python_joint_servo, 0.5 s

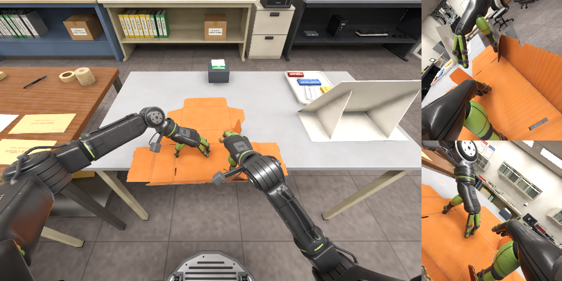R joints 10 15 -33 125 -2 -69 23, 456 -58 859, 35 11 -93, 89 28 37, 96, tips 16 -7 124, 21 104 125, 4 106 125, -12 106 121, -28 104 102. L joints 60 32 -73 78 96 -58 -55, 500 73 795, 2 -3 -100, -4 100 -3, 96, tips 15 13 122, 21 -106 124, 4 -106 125, -13 -107 122, -27 -103 103. Torso joints 399. Base. Head 0 50. Camera 95 0 1364, 64 0 -77, 0 -100 0
right.servo_j([0.179, 0.270, -0.569, 2.178, -0.028, -1.211, 0.405])
right.gripper.move(0.096)
right.move_thumb(0.016, -0.007, 0.124)
right.move_index(0.021, 0.104, 0.125)
right.move_middle(0.004, 0.106, 0.125)
right.move_ring(-0.012, 0.106, 0.121)
right.move_little(-0.028, 0.104, 0.102)
left.servo_j([1.042, 0.558, -1.274, 1.359, 1.670, -1.015, -0.955])
left.gripper.move(0.096)
left.move_thumb(0.015, 0.013, 0.122)
left.move_index(0.021, -0.106, 0.124)
left.move_middle(0.004, -0.106, 0.125)
left.move_ring(-0.013, -0.107, 0.122)
left.move_little(-0.027, -0.103, 0.103)
torso.move(0.399)
base.move(0.000, 0.000, 0.000)
head.move(0.000, 0.874)

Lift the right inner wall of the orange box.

right.servo_j([0.211, 0.392, -0.405, 2.302, 0.136, -1.253, 0.385])
right.move_thumb(0.015, -0.011, 0.123)
right.move_index(0.021, 0.106, 0.124)
right.move_ring(-0.012, 0.107, 0.121)
left.servo_j([1.025, 0.550, -1.284, 1.336, 1.667, -1.014, -0.975])
left.gripper.move(0.089)
left.move_thumb(0.012, 0.007, 0.123)
left.move_index(0.021, -0.105, 0.124)
left.move_middle(0.005, -0.095, 0.128)
left.move_ring(-0.012, -0.107, 0.122)
left.move_little(-0.028, -0.105, 0.102)
head.move(0.002, 0.873)
